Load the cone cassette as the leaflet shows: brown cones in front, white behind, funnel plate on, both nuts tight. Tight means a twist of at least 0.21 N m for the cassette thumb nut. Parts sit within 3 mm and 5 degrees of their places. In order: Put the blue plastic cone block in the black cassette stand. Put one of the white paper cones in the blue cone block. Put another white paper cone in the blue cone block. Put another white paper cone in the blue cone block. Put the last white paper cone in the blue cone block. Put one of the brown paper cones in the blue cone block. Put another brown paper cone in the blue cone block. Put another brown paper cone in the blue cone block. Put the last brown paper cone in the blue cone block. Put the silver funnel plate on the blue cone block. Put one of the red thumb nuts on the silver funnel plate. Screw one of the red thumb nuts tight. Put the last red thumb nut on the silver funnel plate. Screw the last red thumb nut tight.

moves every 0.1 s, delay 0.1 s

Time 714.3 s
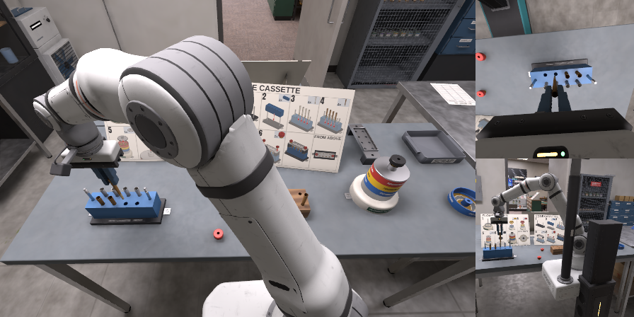C547 R419623347500600501400500497011e492529301

R500510500
hold
hold
hold
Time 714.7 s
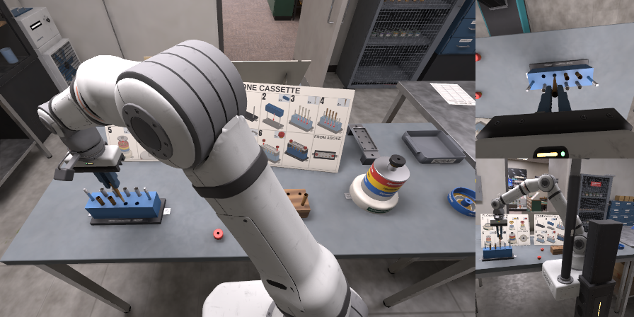C547 R419624347499600501400499497011e491529301

R500504500
R500508500
R500512500
R500514500
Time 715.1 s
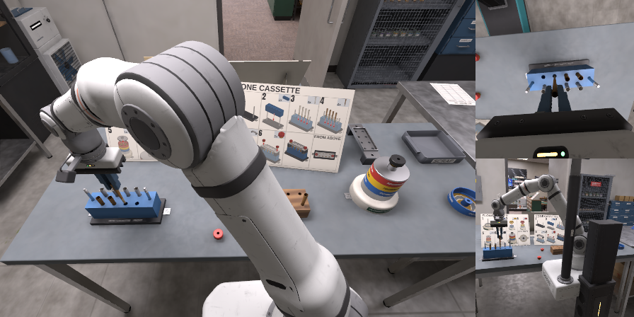C547 R419627347499600501400499497011e491530302

R500519500
R500524500
R501527500
R501527500
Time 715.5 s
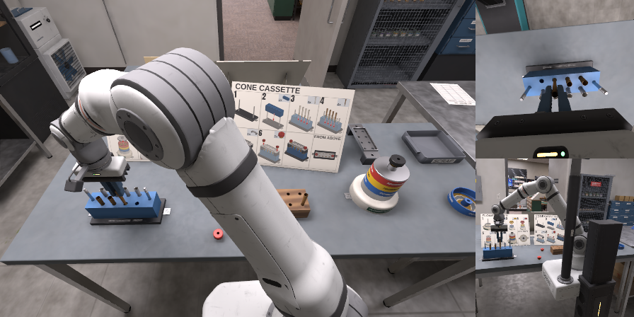C547 R419637347500600501400500497011e488533304

R500520500
R500513500
R500506500
hold
